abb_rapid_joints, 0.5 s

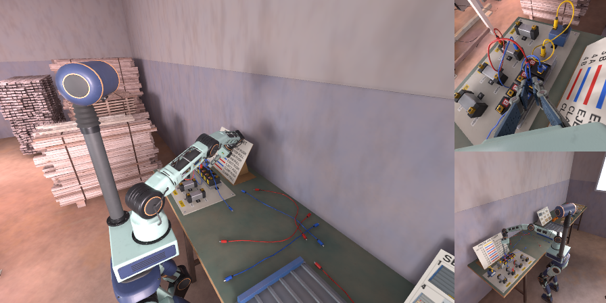R joints -21 70 19 41 21 82 -109, 515 451 122, -45 47 -76, 72 69 0, 12. Torso joints 368. Base. Camera -15 -695 818, 45 78 -43, 86 -50 -2
MoveAbsJ [-21.2,69.9,19.3,40.9,20.9,81.6,-109.2], vmax, fine, tool0;
g_MoveTo 12.3;
Set_torso [368.4];
Set_base [0.0,0.0,0.0];

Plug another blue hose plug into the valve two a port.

MoveAbsJ [-21.1,71.1,19.4,41.2,20.9,80.4,-110.1], vmax, fine, tool0;
g_MoveTo 0.0;
Set_base [-0.1,-0.2,0.0];
